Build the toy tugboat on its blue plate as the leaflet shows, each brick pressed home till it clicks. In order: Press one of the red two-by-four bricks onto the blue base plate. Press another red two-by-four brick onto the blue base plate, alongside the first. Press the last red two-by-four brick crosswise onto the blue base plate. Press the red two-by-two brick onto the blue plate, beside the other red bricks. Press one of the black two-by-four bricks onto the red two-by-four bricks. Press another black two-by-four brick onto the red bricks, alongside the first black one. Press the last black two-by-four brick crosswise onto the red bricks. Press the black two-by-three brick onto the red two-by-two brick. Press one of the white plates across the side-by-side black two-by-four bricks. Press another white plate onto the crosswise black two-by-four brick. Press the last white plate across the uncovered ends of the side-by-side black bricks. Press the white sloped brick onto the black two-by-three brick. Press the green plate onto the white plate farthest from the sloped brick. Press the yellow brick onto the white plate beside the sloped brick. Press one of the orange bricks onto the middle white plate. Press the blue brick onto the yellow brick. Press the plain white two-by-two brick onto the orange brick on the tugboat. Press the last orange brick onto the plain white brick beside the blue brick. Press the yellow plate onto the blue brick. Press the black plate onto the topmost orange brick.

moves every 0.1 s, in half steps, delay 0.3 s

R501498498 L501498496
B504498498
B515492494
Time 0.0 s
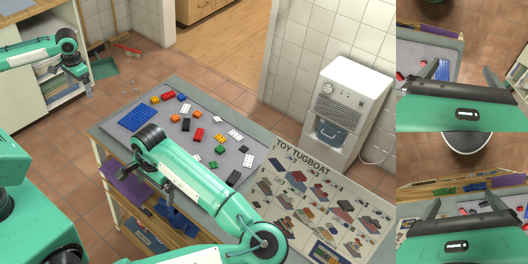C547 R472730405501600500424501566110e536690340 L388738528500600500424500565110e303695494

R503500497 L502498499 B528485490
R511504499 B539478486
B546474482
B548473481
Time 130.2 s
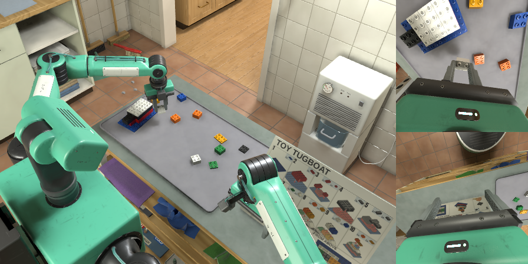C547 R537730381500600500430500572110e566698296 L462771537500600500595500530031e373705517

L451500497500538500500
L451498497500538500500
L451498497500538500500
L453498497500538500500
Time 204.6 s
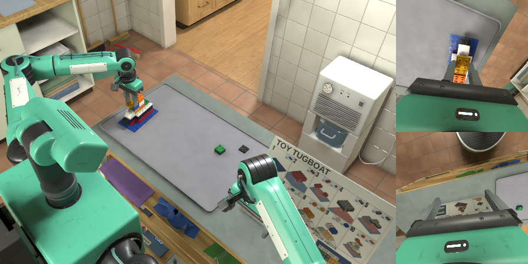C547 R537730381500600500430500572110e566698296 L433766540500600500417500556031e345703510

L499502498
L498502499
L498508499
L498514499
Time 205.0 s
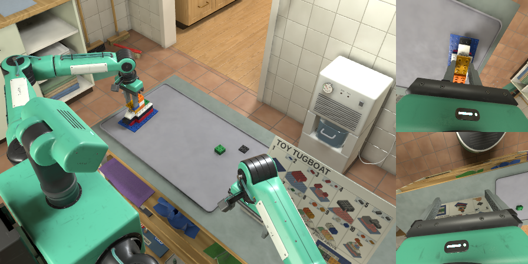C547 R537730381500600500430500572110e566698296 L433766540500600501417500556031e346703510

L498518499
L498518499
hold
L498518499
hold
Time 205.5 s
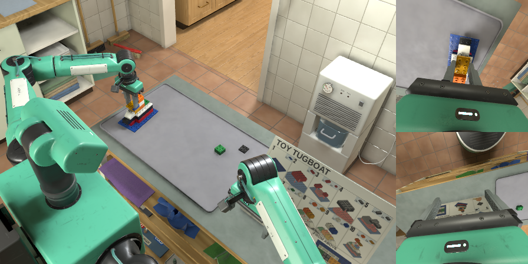C547 R537730380500600500430500572110e566698296 L433767540500600501417500556031e346704510

hold
L498522499
L498526499
L498528499
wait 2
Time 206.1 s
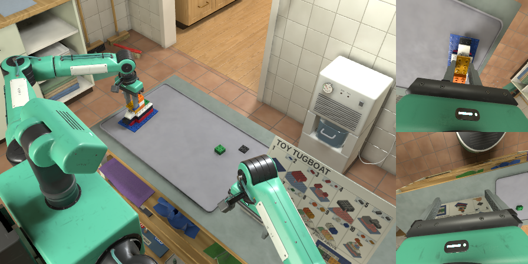C547 R537730380500600500430500572110e566698297 L433767540500600501417500556031e346704510

L498516499
L498508499
L499502498
L499498498498500499510
L499496498498500499509
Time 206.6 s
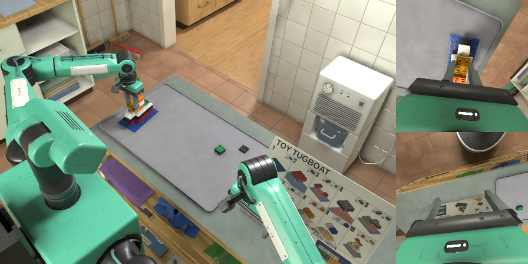C547 R537730380500600500430500572110e566698297 L433768540500600501417499556031e346704510

hold
L499498498
hold
hold
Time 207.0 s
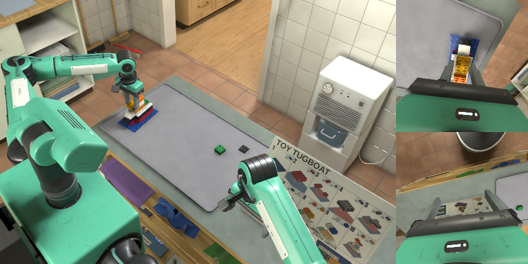C547 R537730381500600500430500572110e566698296 L433768540500600500417500556040e346704510

hold
L499490498
L501480498
L507466496
L519458491500502500503
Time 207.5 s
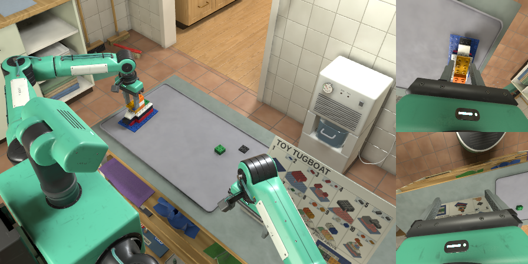C547 R537730381500600500430500572110e566698296 L433767540500600500417500556040e346704510

L540464484
L558476477
L577488470500502500500
L591496465e583488523
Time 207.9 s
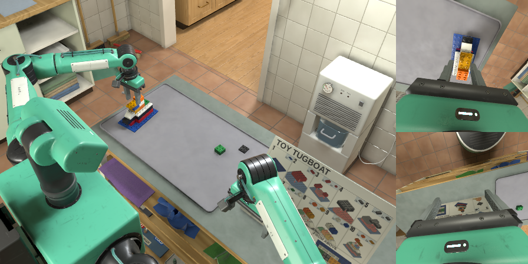C547 R536730381500600500430500572110e566698296 L436760539500600500418500557043e347703511

L598498463500504500500e590488521
L598498461e597488517
L596500461500504500500
L598500463
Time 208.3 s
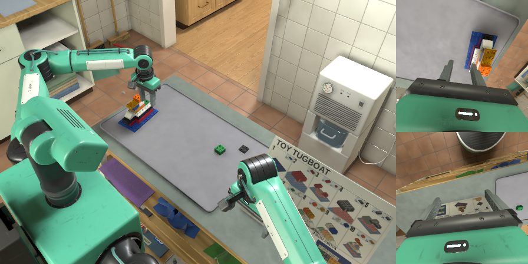C547 R537730381500600500430500572110e566697296 L454758533500600500418500558043e360701515

L598504463501502498500
L598508463501502498500
L598514463502504501500
L598520463e601506487
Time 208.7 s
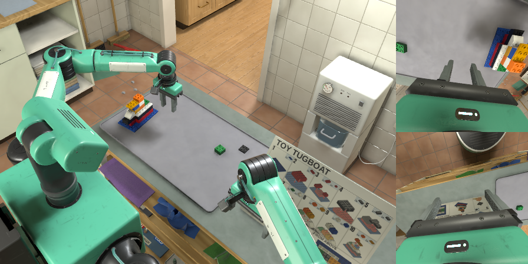C547 R537730381500600500430500572110e566697296 L475759526500600500420500560043e380699518

L596526463501502498500e599508482
L596530463501504498500e600516476
L596534463e604520469
L598534463501502498500
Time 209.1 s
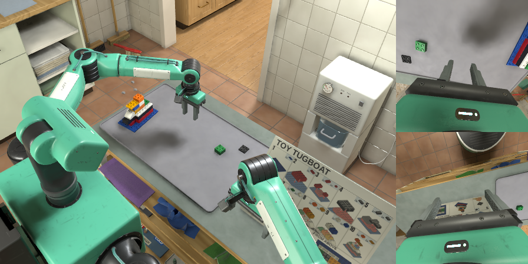C547 R537730381500600500430500572110e566697296 L497763518499600500421499561043e402700517

L598534463501502498500
L597534465501504498500
L595532465
L593526466501502498500e603520431
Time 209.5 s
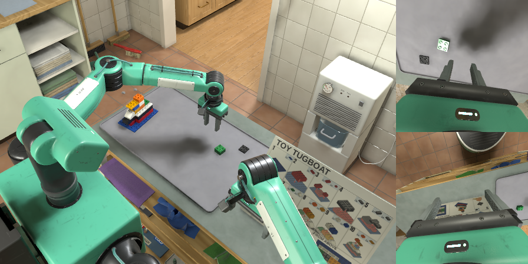C547 R537730381500600500430500572110e566697296 L518770511499600500422500563043e423704510

L583520470501502498500
L567516475501502498500
L544512483501502498500
L526504491
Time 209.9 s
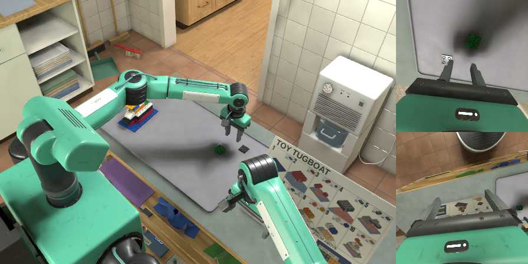C547 R537730381500600500430500572110e566697296 L539777503499600500424500565043e445709498

L509500496
hold
hold
hold
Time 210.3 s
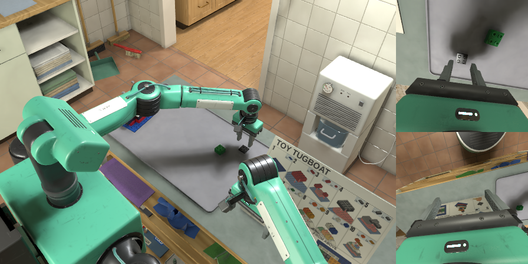C547 R537730381500600500430500572110e566697296 L549779500500600500424500565043e457712488

hold
hold
hold
L495498503
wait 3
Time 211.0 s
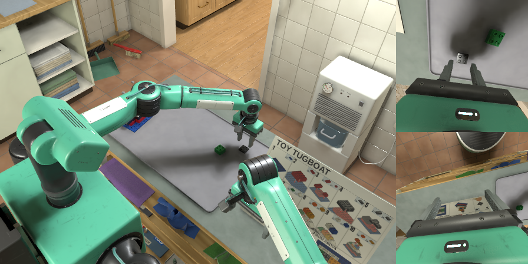C547 R537730380500600500430500572110e566697296 L549780500500600500424500565043e457712487

L496502499
L496508501
L496520501
L496530501
L496534499
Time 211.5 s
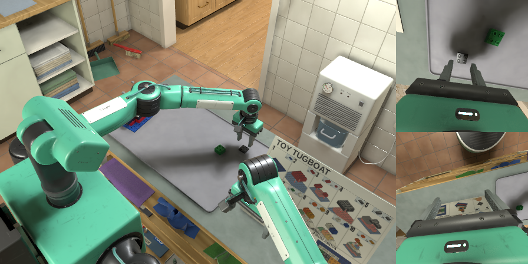C547 R537730380500600500430500572110e566697296 L549780500500600500424500565043e457712487

L496530499
L496522499
L496512499
L498504499
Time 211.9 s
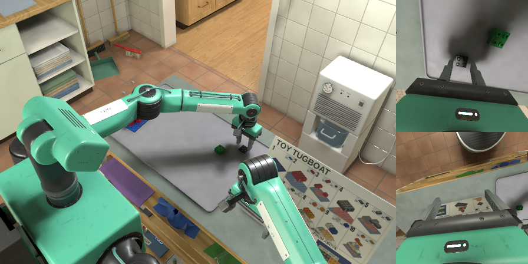C547 R537730381500600500430500572110e566697296 L548786500500600500424500565043e457716487

hold
L496498499
L496498499500500500475
hold
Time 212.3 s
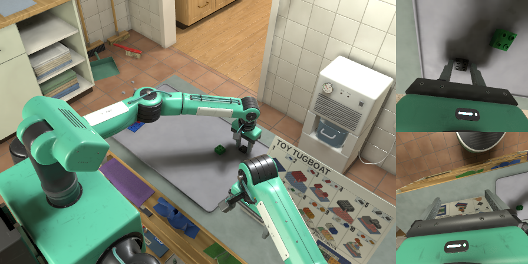C547 R537730380500600500430500572110e566697296 L548790500500600500424500565043e458718486

hold
hold
hold
hold
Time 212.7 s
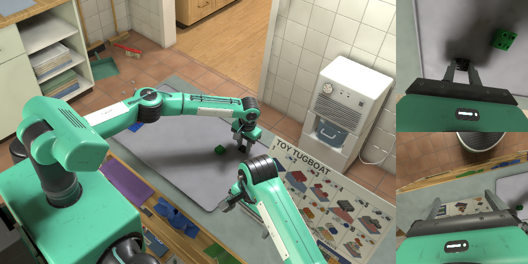C547 R537730380500600500430500572110e566697296 L549790500500600500424500565031e458718486

L489494503
L477488508
L460478518e467482536
L443470525500498500500e448476550
L424462533e429474561
L412458538500496500500e420470563
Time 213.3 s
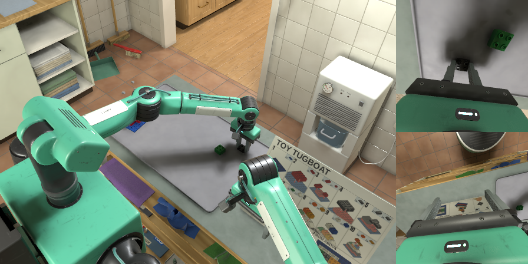C547 R537730380500600500430500572110e566697296 L547789501500600500424500565031e455718488

L407454540
L406454540
L407452540498498501500
L407452542498496501500
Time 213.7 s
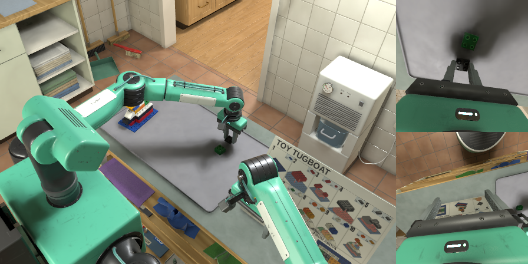C547 R537730381500600500430500572110e566697296 L532782508501600501423500564031e440711501

L405452542e414474532
L406454540500496500500e411472527
L407454540e413478521
L407456542499498502500e415480515
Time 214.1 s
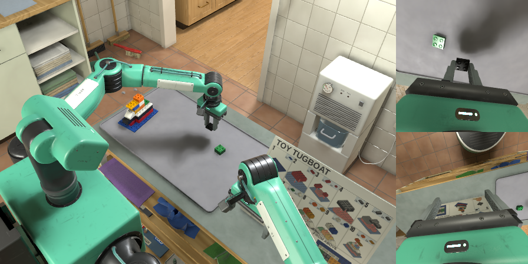C547 R537730381500600500430500572110e566697296 L513772516500600500422500563031e420706512

L407466542499498502500
L407472540500496500500
L407484540
L407490540500498500500
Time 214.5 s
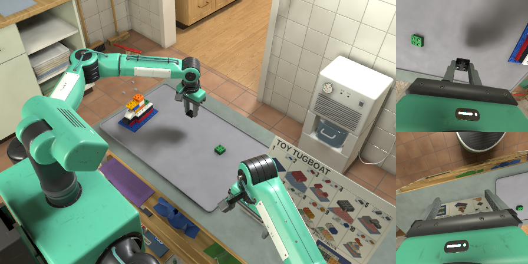C547 R537730381500600500430500572110e566697296 L493762525500600500421500561031e400700517

L407496540499498502500e424502497
L407498540499496502500e427498494
L409498541
L410498539500498500500
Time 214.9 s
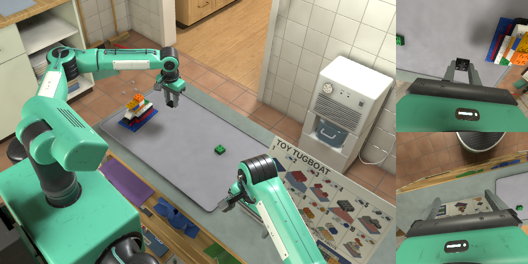C547 R537730381500600500430500572110e566697296 L473758534501600500420500559031e381700518

L415498536500498500500
L422498532500498500500
L441502525500498500500
L458504517
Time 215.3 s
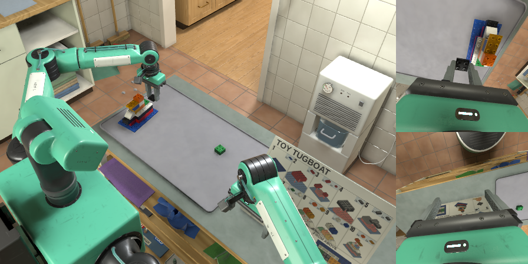C547 R537730381500600500430500572110e566697296 L453758543500600500418500558031e364700516

L476506510
L491508504
hold
L499500498
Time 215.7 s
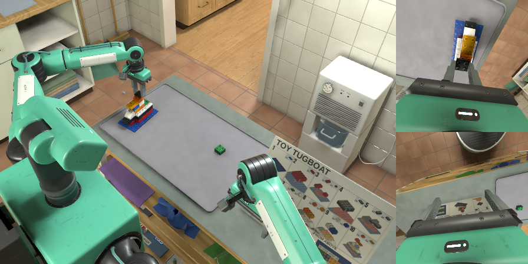C547 R536730381500600500430500572110e566697296 L440759548501600500418501557031e354702513

hold
hold
hold
hold
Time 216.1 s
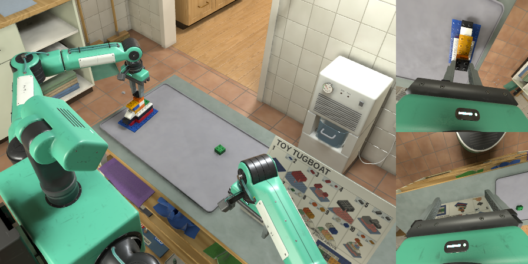C547 R537730381500600500430500572110e566697296 L439760549500600500418500557031e353702513

hold
L501498496
hold
L501498496
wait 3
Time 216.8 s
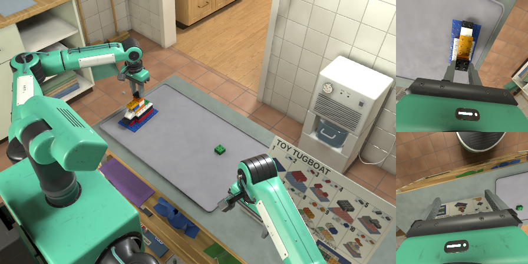C547 R537730381500600500430500572110e566697296 L439760549500600500418500557031e353702513

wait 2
L500502500
L500504500
L499504498
L499502498
L499502498
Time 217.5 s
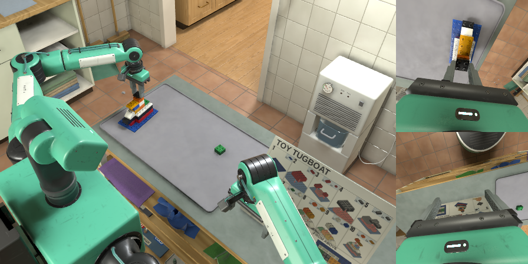C547 R537730381500600500430500572110e566697296 L439761549500600500418500557031e353703513

L501504498
L501510498e508496502
L499516498
L499518498
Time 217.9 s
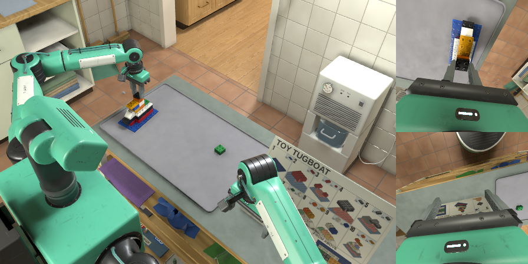C547 R537730381500600500430500572110e566697296 L439762549500600500418500557031e353703513

L499518498
L498518499500500500500
hold
hold
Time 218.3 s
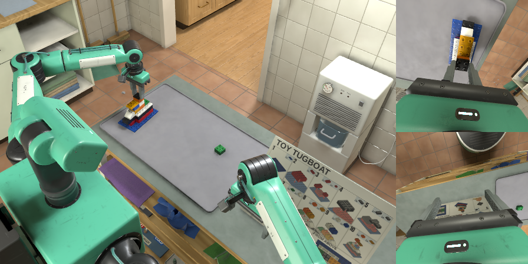C547 R537730380500600500430500572110e566697296 L439762549500600500417500556031e353702513

L499512498
L499504498
L499500498
L499498498500500500510
L499496498500500500509
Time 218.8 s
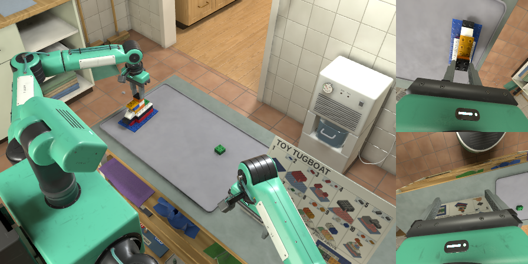C547 R537730381500600500430500572110e566697296 L439762549500600501417500556031e353702513

hold
hold
hold
hold
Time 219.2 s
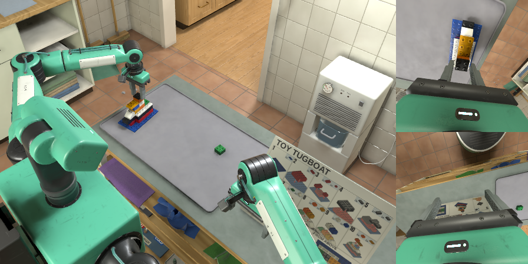C547 R537730381500600500430500572110e566697296 L439762549500600500417500556040e353702513

L499490498
L500478494
L499458483
L496442470500500500540
L492426454500500500540
L491416443500500500540
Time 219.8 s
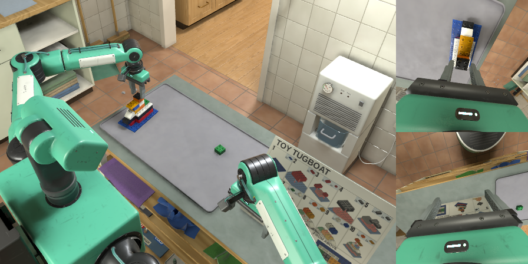C547 R537730381500600500430500572110e566697296 L439760549500600500417500556040e353702513

L491420443500500500540e490474493
L493434450e493480496
L494454463e499486498
L496472478e502494501
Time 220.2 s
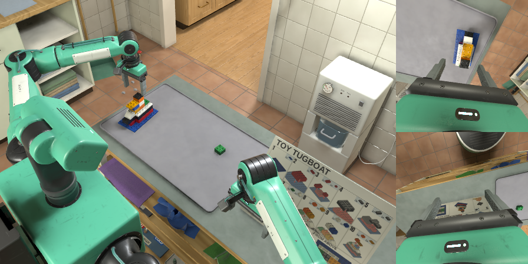C547 R537730381500600500430500572110e566697296 L438746540501600500418500557088e350699512

L497486489e504498501
hold
hold
hold
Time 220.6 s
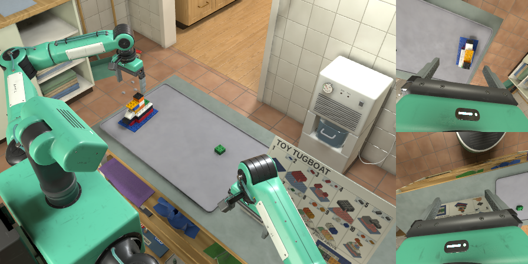C547 R537730381500600500430500572110e566697296 L437735532500600500417500556109e348696511

hold
hold
hold
hold
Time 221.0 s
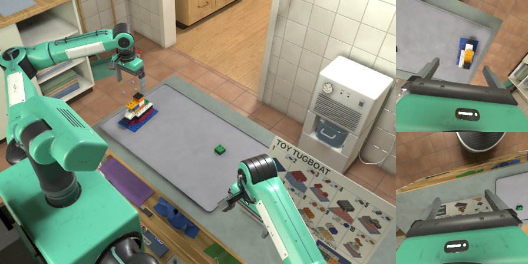C547 R537730381500600500430500572110e566697296 L437735532500600500417500556109e348695511

hold
hold
hold
hold
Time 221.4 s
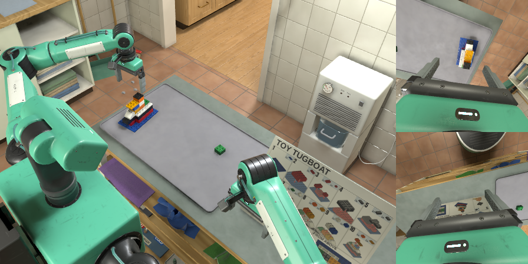C547 R537730381500600500430500572110e566697296 L437735532500600500417500556109e348695511

hold
hold
hold
hold
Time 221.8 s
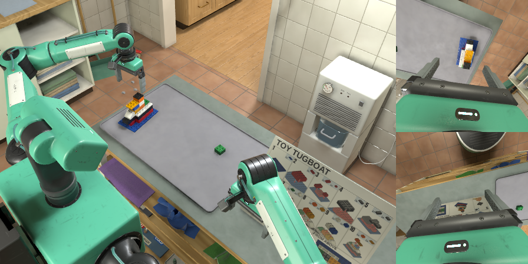C547 R537730381500600500430500572110e566697296 L437735532500600500417500556109e348695511

done
